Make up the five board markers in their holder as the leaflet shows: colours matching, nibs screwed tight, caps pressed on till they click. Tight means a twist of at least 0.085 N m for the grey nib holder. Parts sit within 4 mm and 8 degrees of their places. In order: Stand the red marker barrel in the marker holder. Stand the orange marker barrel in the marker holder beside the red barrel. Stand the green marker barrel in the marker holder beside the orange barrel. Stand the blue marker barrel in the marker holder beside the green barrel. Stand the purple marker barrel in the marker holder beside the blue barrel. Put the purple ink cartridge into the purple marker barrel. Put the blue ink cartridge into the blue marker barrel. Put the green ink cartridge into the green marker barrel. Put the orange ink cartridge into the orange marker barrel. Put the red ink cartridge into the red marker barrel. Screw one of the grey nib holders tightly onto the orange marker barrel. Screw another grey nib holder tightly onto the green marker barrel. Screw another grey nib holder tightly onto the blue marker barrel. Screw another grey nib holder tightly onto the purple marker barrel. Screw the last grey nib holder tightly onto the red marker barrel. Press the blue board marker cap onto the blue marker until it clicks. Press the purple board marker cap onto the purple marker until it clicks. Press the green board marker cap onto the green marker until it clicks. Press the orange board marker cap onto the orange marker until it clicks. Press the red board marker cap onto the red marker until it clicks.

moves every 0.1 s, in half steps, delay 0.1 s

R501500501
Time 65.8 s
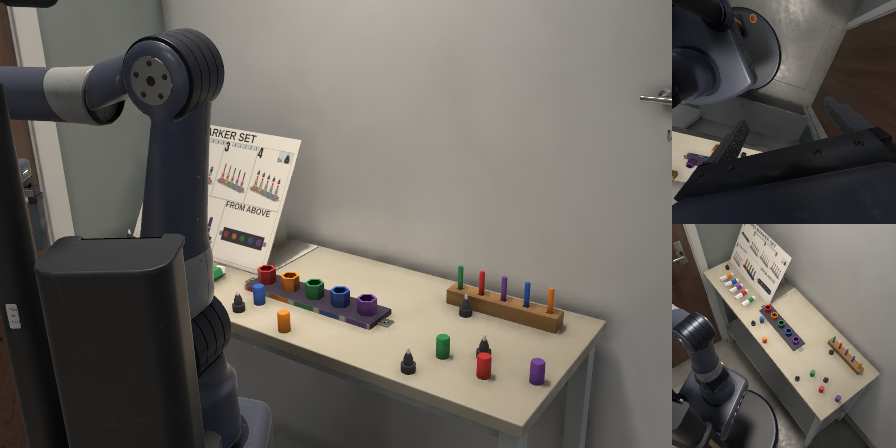C521 R372607512500600501400500503110e450539480

B500501496
B501505486
B503511473
R500500500 B504516461
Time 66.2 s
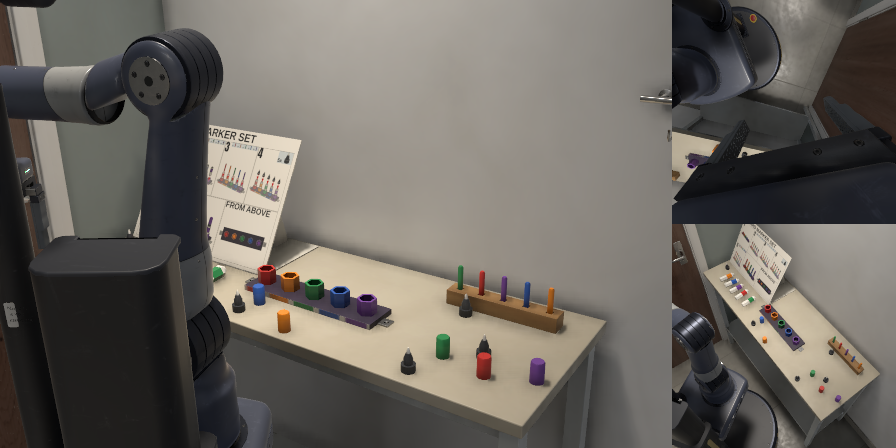C521 R372607514500600501400500506110e450539480

B506520449
B507523439
B508526433
B508528427
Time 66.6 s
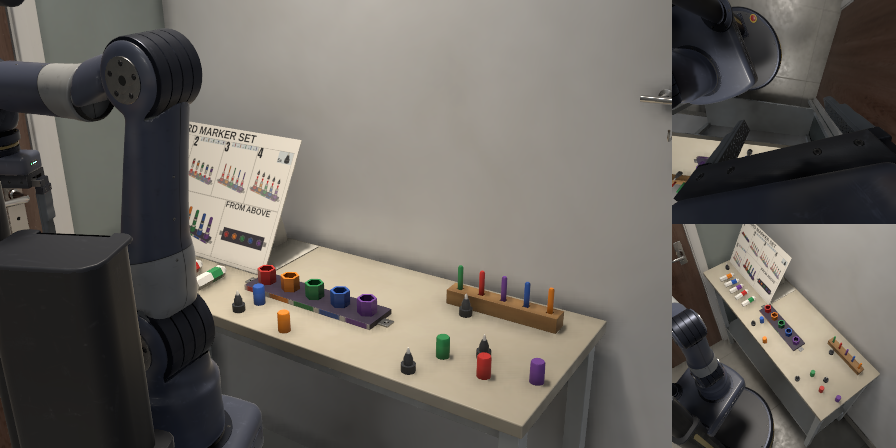C521 R371607528500600501402500522110e443539481

B508529424
B508528427
B508527430
B508525435
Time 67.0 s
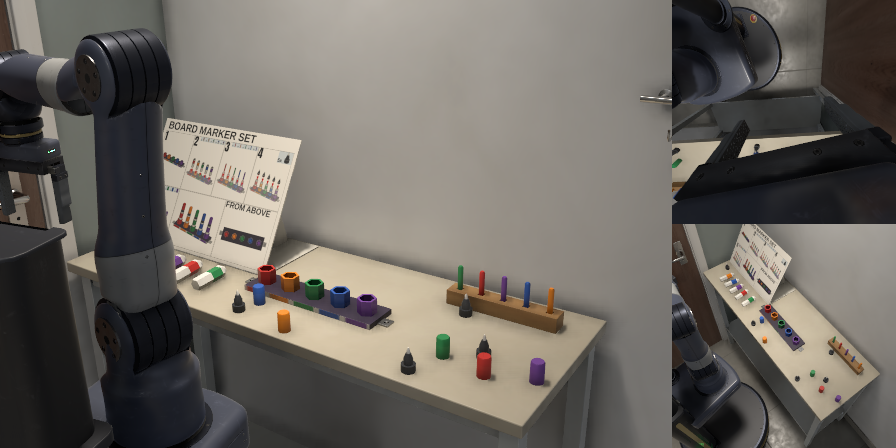C521 R374608547500600501410500543110e434539485

B507522441
B505518453
B504514464
B502509477
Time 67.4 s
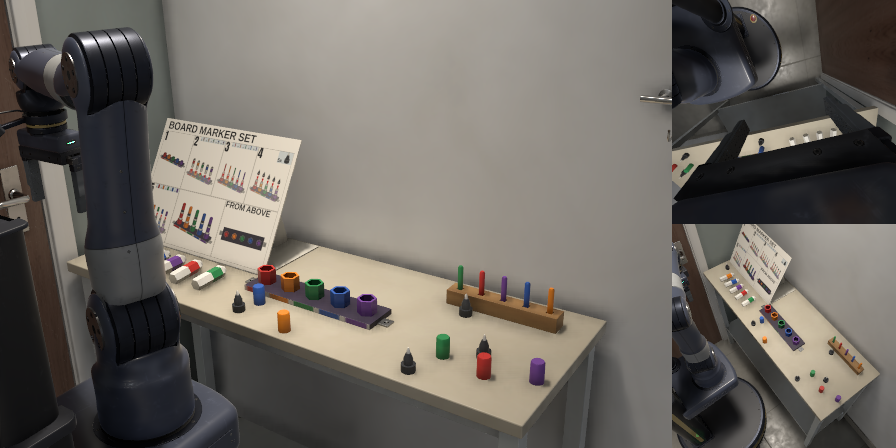C521 R379608560500600500418500557110e428539489

B501503490
hold
hold
hold
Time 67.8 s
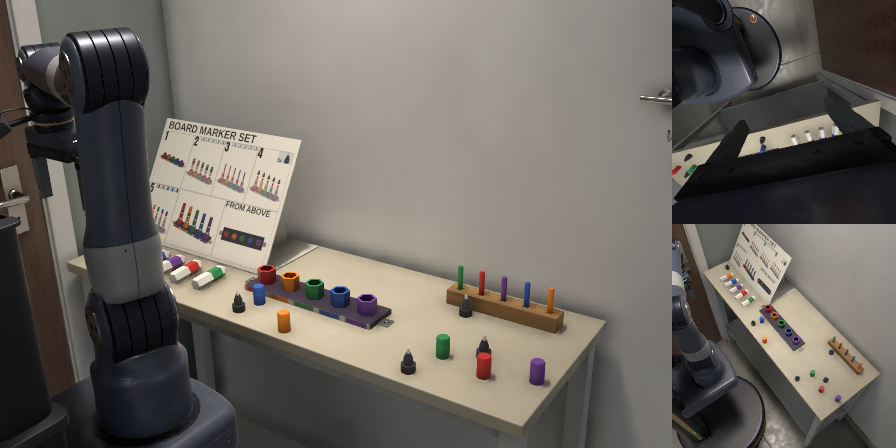C521 R380607562500600501420500560110e426539490

hold
hold
R506504508500488500460
R512512519500472500460
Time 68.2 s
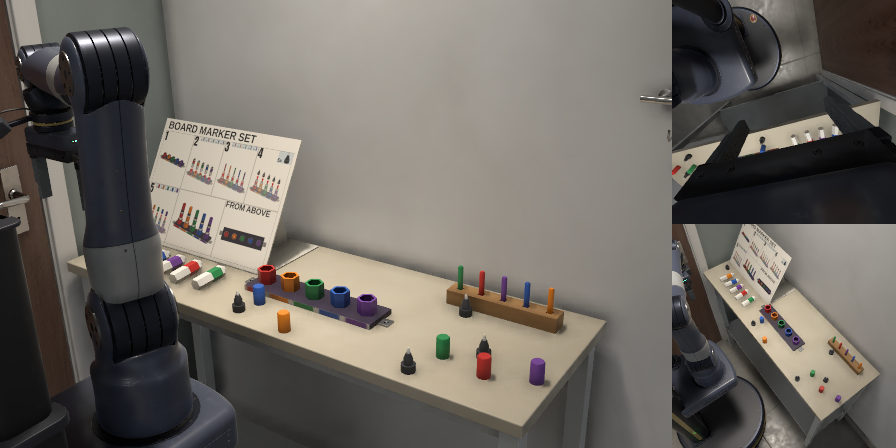C521 R380608562500600501420500560110e426539491

R523524537500450500460
R531532549500430500460
R536538559501418501460
R538540562502412504460
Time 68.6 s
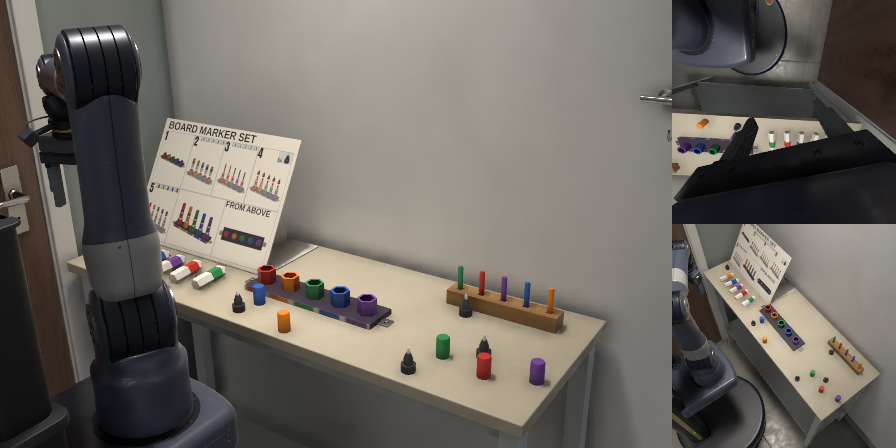C521 R385613571500600500402500520077e423539495

R540540563501410501500
R540540563503410500500
R538540562501410501500
R540540563501408501500
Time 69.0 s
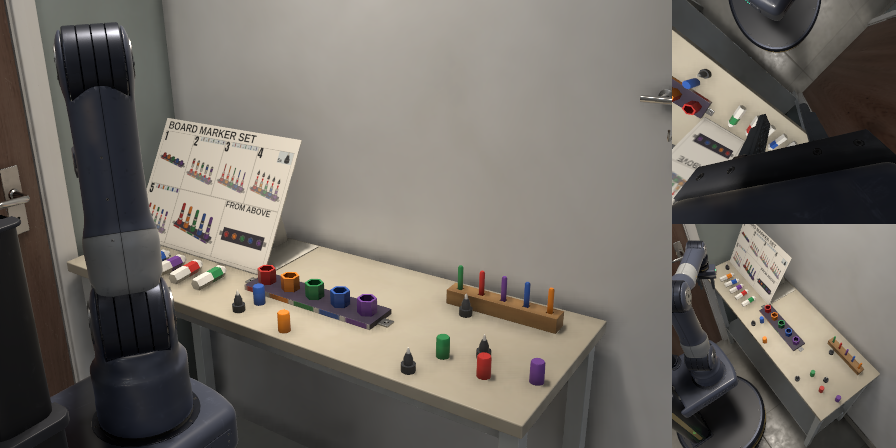C521 R394623585498600500411498455042e419539505

R539540565503408503500
R537540563503410503500
R537540563503410500500
R538540562503410500500
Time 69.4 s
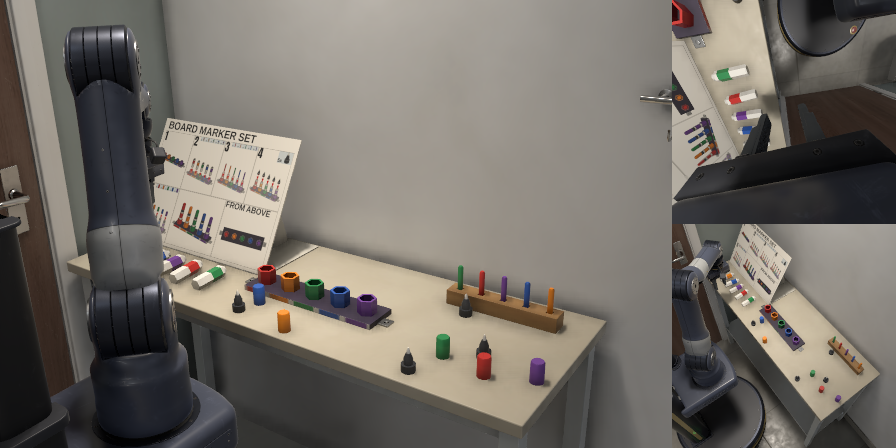C521 R402632600497600499460498408042e417541520

R538540562503410503500
R538538562503410503500
R540540563501410501500
R538540562503412500500
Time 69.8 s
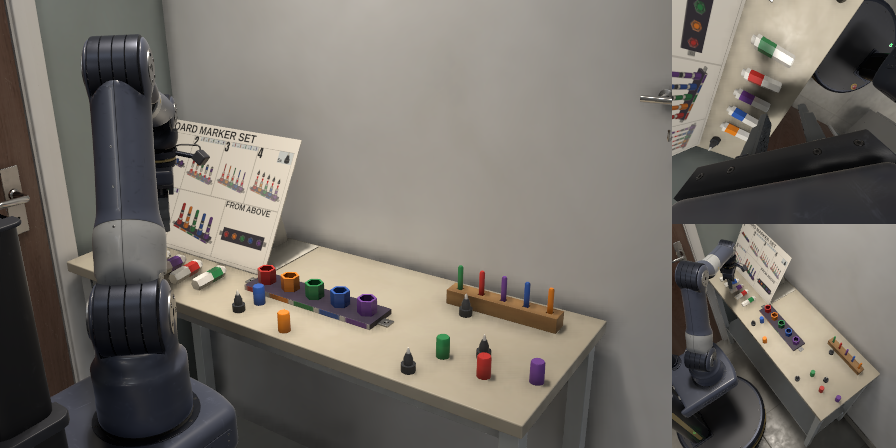C521 R410641614497600498527499404042e418546535

R538538559504414501500
R535534553503420503500
R528530541501438501500
R517528526501460499500
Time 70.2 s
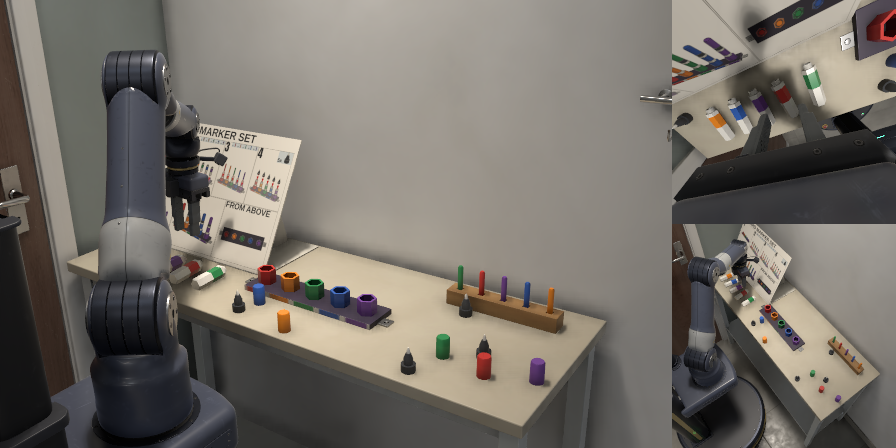C521 R418650626497600497578500437042e421554549

R508528512501480499500
R503528503
R503518497501498501500
hold
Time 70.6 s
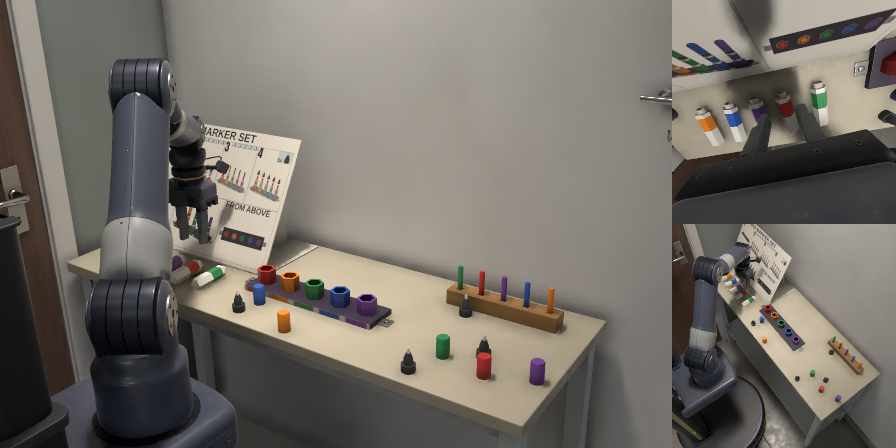C521 R420656629498600497586500448042e421558555

hold
hold
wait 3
R501496496
hold
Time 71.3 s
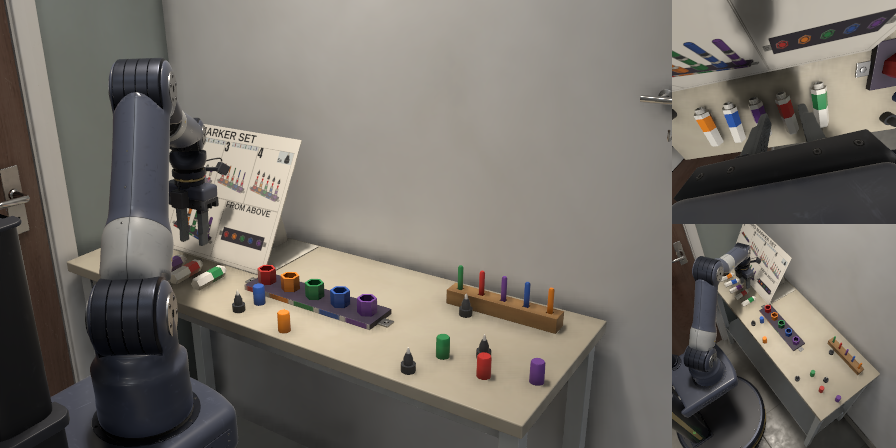C521 R420656629498600497586500449042e421558555

hold
hold
R500508497
R500522497
R499538499
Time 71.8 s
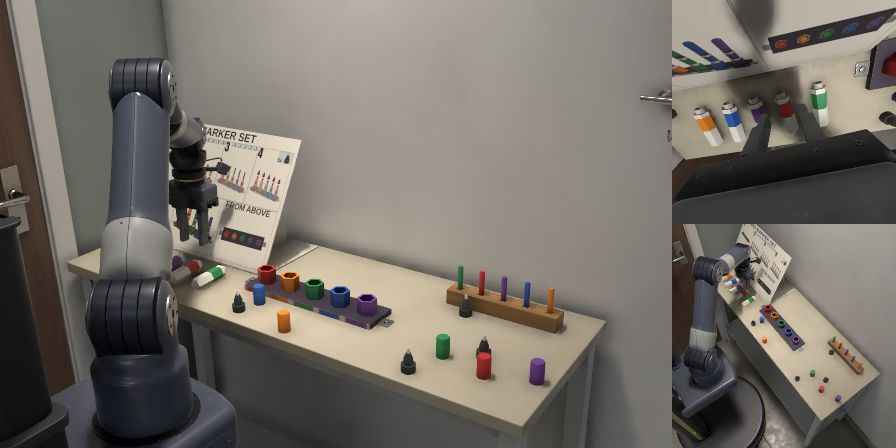C521 R420657629498600497586500449042e421558555

R496548499
R497548497499500499500
R500540497
R501530499
